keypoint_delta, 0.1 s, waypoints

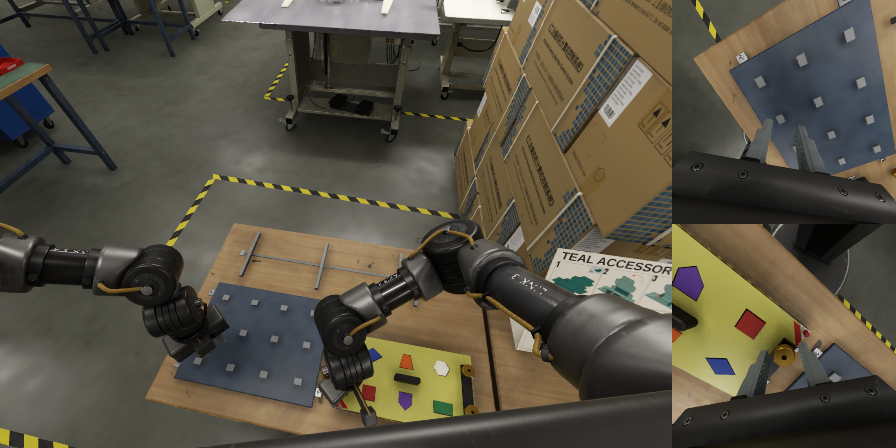R 21 768 131, 0 100 -1, -76 -1 -65, 40. L -284 706 202, 0 100 0, 76 0 65, 32. Base. Head -6 52. Camera 817, 0 78 62, 100 0 0

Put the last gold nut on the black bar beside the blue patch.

R502480513492500508507500493 L500500500 B500500500 E504502
